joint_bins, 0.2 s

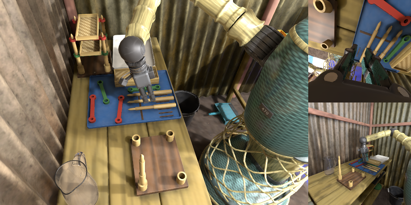R joints 129 57 51 121 119 80 64, 564 -262 139, -24 7 -97, -19 -98 -2, 24. Torso joints 431. Camera 792 303 766, -28 -61 -74, -93 38 4

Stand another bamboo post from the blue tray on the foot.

124 135 123 114 146 146 109 56 128
